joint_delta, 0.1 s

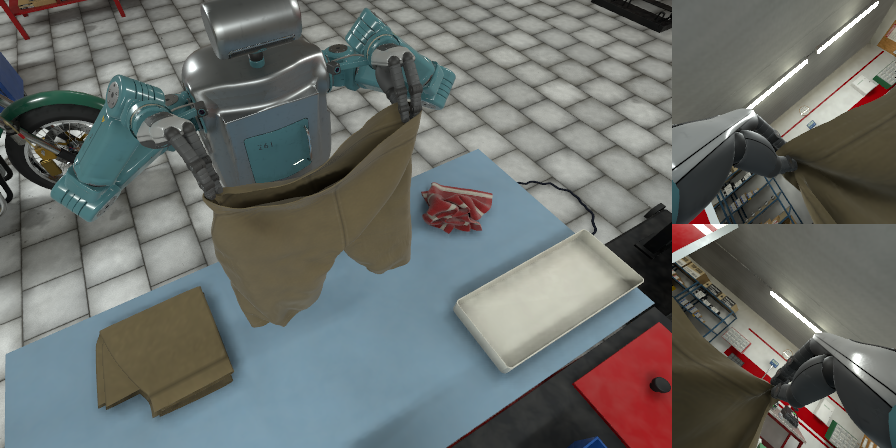R joints 103 49 -43 111 44 -70 43, 579 -229 583, 81 14 -57, 57 10 82, 0, tips 12 36 124, 21 46 124, 8 49 126. L joints 105 27 -47 109 27 -83 50, 579 96 581, 81 -15 -57, -56 10 -82, 0, tips 15 -39 125, 21 -50 125, 4 -47 125. Torso joints 272. Base. Camera 964 -230 956, -53 26 -81, 47 88 -2

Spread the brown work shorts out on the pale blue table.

Rt506530487i497484491m497489494 L500500500500500499500501t504468484i499519490m501510494 B500500500
